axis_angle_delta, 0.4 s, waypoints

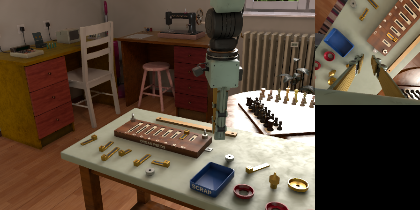R 489 -501 859, 2 -1 -100, 52 -85 2, 32. Base. Camera 147 381 1326, 51 -78 -37, -85 -53 -4

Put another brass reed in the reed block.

position: -9.9 3.6 -1.4; rotation: 0.03 0.05 1.00 22.5
